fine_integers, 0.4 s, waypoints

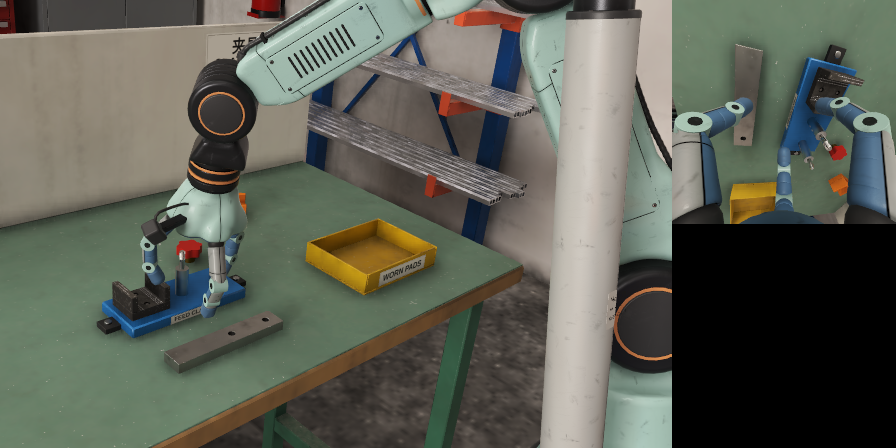R 380 298 72, 17 1 -99, 96 -22 16, 80, tips 0 -48 146, 41 24 146, -41 24 146. Base. Camera -306 719 536, 66 -63 -42, -65 -75 11
38006,29802,7245,23763,18975,2108,7950,0,-4759,14643,4144,2404,14618,-4133,2392,14606,0,0,0

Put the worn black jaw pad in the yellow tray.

43102,33022,9525,26762,11004,7158,7712,0,-4651,14705,4062,2340,14687,-4100,2397,14674,1,2,0
